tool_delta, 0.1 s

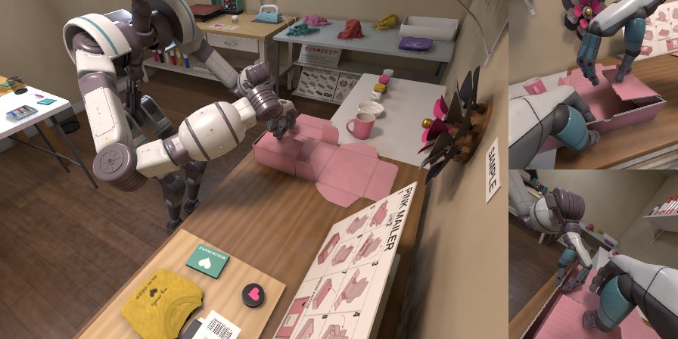R 75 579 861, 12 98 19, 54 -22 81, 43, tips 21 26 153, 30 90 155, 6 91 155. L 49 661 959, -15 94 -31, -88 1 47, 0, tips 21 -48 152, 28 -65 153, 6 -68 153. Base. Camera 698, -4 67 74, 100 6 0

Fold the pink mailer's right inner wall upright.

R498513524508499500509t499492500i500502500m500501500 L498500505499500500500t502479492i501516493m501506497 B500500500
